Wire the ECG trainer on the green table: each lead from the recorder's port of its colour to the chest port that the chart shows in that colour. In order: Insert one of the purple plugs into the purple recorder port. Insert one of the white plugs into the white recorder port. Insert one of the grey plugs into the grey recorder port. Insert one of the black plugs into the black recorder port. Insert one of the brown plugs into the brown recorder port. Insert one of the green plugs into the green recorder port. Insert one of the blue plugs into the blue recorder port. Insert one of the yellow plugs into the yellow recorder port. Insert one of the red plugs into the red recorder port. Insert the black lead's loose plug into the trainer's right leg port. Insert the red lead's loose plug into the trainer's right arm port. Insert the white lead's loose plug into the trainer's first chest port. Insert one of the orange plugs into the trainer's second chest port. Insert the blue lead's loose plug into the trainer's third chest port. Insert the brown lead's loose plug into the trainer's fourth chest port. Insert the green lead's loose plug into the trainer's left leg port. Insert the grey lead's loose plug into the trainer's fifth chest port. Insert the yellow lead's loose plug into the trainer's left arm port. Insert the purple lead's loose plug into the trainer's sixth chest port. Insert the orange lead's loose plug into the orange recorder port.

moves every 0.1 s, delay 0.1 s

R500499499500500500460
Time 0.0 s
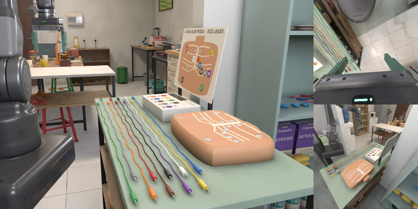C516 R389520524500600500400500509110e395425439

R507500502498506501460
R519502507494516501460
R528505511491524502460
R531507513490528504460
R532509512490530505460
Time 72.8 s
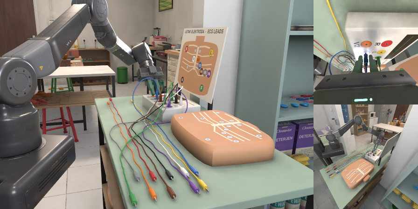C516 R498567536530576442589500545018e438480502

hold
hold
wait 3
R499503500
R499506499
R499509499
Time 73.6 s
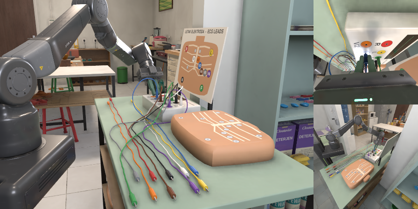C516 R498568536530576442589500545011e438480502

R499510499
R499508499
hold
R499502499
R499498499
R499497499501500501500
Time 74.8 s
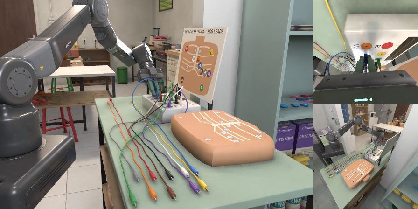C516 R498569536529576442589500545011e438480502

hold
hold
R498496500499500500514
R498496500499500500507
hold
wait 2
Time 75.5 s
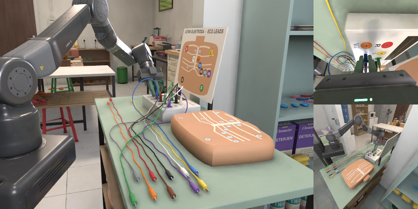C516 R498568536530576442589500546023e438480502

hold
hold
hold
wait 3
R500501498
hold
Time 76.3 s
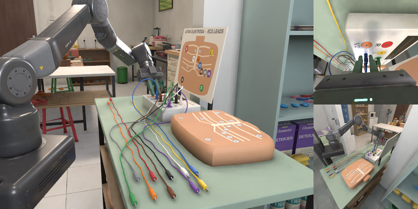C516 R498568537530576442589500546018e438480502

hold
R499499500500500500482
hold
R499499499
hold
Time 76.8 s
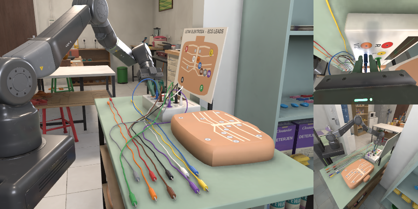C516 R498569536529576442589500546018e438481502

hold
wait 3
R499495499
R499491499
R499486499
R499484499
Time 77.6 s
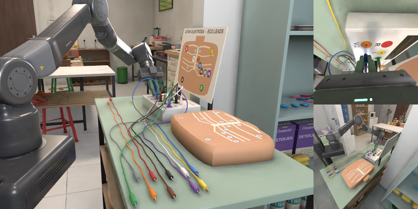C516 R498567536529576442589501546011e438480501

hold
R499500500
R499505500
R499508499
R499510499
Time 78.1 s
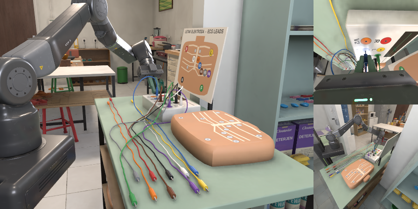C516 R498565536529576442589500546011e437479501

R499511499
R499512499
R499511499
hold
hold
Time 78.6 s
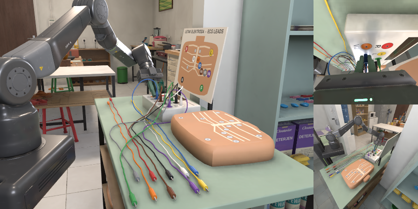C516 R498569536530575441589500546011e438482503

R499502499
R499499499
R499498498
hold
hold
R499498499500500500515
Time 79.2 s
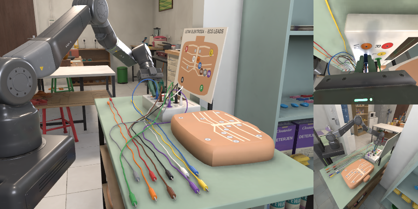C516 R498569536530576442589500546011e438481502

R499498499500500500507
hold
hold
hold
hold
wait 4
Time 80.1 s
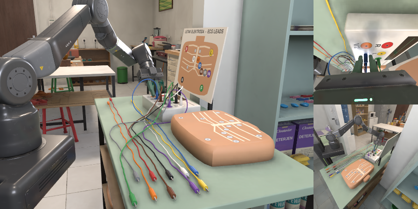C516 R498569536530576442589500546018e438480502

hold
hold
R495489506
R491480513501500500500
R488474518506501502500
R487472518511502505500
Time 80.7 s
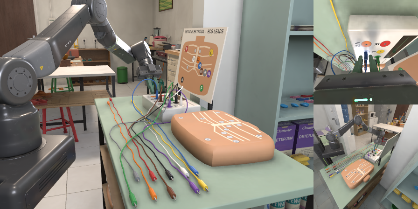C516 R496564539530576442589500546018e436480502

R487471516518502509500
R485474515525503512496
R480482514528504512500
R474492515528504512500
R472502516528503512506
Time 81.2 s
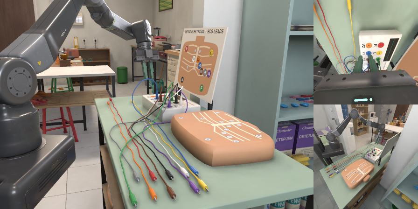C516 R488551549512596474591500541018e434463491

R474509515528503512500
R476516514528503512500
R479521513529503511500
R484526512529504510500
R488527510529504510500
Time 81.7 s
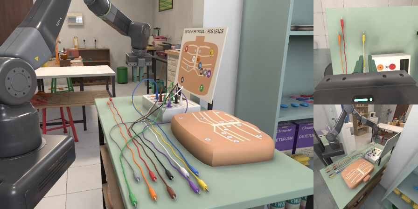C516 R474558557490596526593500536014e433451479

R491529508528503510500
R494528507526503508500
R497526506517503505500
R498524505508501502500
R497515503
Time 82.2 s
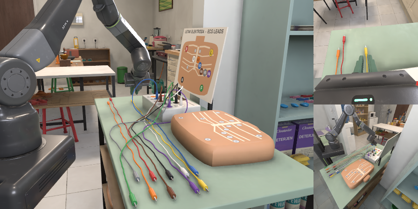C516 R470573562480572566596500529014e444456479

R498505500
hold
hold
hold
R496502509
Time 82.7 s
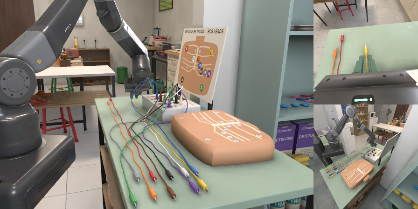C516 R470577563479571568596500529014e446459481

R493505518
R493507519
R495507514
R497507509
R497508505
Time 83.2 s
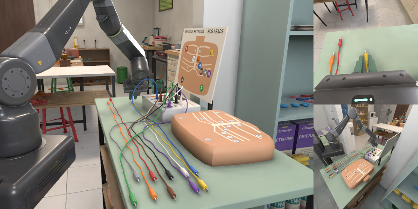C516 R468580571479571567595500530014e445463486

R498508503
R499506501500500500486
R499503500
hold
hold
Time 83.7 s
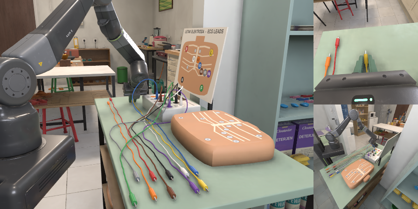C516 R467584573479571567596500530014e445466489

hold
hold
hold
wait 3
R500489496
R501478492499499500500
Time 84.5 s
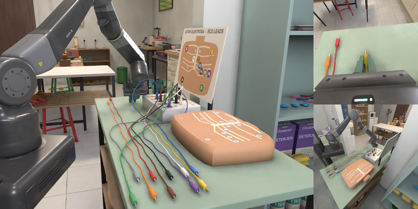C516 R467584573479571567596500530011e445466489

R502469489492498498500
R503464489484496495500
R504460488478495492500
R506458485475494490500
R509460482475494489500
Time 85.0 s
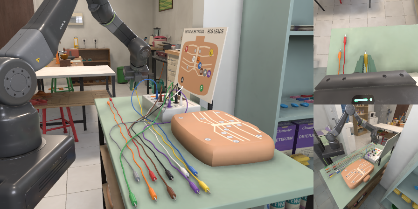C516 R469565567482587546593501536011e437455483

R512466482477495490500
R509480489486498494500
R503493496495499497500
hold
R499499499500500500500
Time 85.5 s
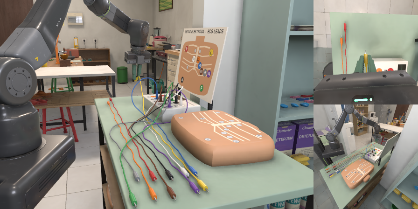C516 R473554561491597520591500542011e432452481

R501497498498500499500
R513490490488497495500
R526483481478494489500
R535483478473494486500
R537486478472494485500
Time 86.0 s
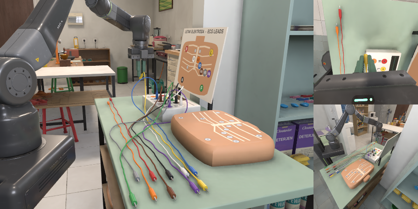C516 R481549556501600499588500547011e432455484

R538492478472493484500
R538496479472493483500
R537504480472493482500
R534512481474493483500
R528522484482495487500
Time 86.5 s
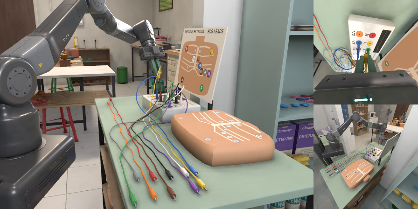C516 R502548545533582453582500557011e436471497

R520529488490497492500
R512529491
R505525495
R501514498
R499505499500500500500
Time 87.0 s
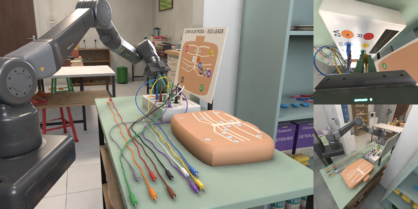C516 R511562541543571444580500560011e441484502

hold
hold
hold
hold
R499502500
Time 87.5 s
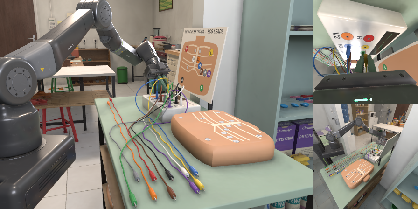C516 R511563541543571444580500560011e441484503

R499506499
R499508499
R499508499
R499509499
R499511499
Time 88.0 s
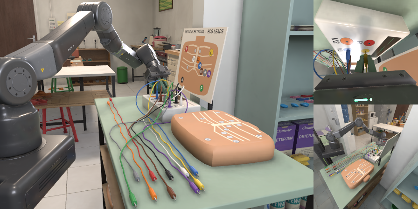C516 R511567541543571444580500560011e441486504

R499511499
R499510499
hold
hold
R499501499
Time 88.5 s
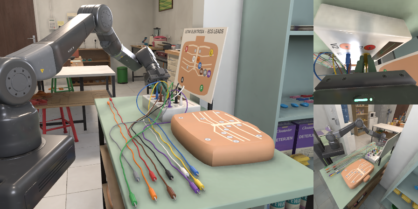C516 R510569541543570443580500560011e441489505

R499497499
R499496499
hold
hold
R499496499500500499514
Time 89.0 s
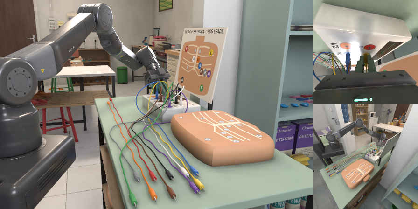C516 R510569541542571444580500561011e441488504

R499496499500500499508
hold
hold
hold
hold
